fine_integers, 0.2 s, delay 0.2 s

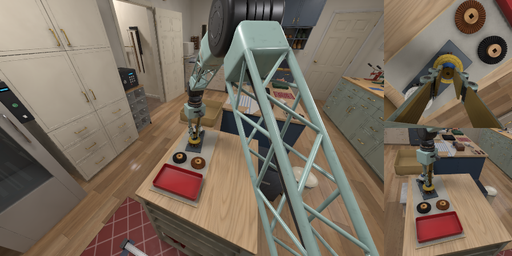R 751 499 129, 1 0 -100, -72 70 0, 29. Camera 61 243 719, 75 30 -59, 37 -93 0
75071,49902,12856,-12198,28904,-49,2867

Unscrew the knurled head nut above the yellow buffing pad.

75089,49904,12851,-18480,25450,-25,1987
